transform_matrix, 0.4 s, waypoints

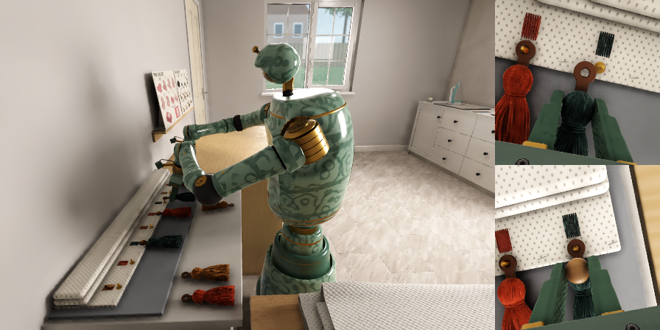R 569 -316 846, 33 0 -94, -1 -100 0, 22. L 549 -32 842, 33 0 -94, -1 -100 0, 29. Base. Camera 272 896 1350, -3 -93 -37, -100 4 -1
right matrix: 0.942 -0.008 0.335 0.569 -0.007 -1.000 -0.004 -0.316 0.335 0.001 -0.942 0.846; gripper: 0.022
left matrix: 0.943 -0.011 0.333 0.549 -0.011 -1.000 -0.001 -0.032 0.333 -0.003 -0.943 0.842; gripper: 0.029
base: 0.000 0.000 0.000

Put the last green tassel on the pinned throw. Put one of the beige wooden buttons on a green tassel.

right matrix: 0.943 -0.018 0.333 0.585 -0.018 -1.000 -0.003 -0.317 0.333 -0.003 -0.943 0.840; gripper: 0.000
left matrix: 0.943 -0.018 0.334 0.558 -0.017 -1.000 -0.006 -0.047 0.334 0.000 -0.943 0.832; gripper: 0.000
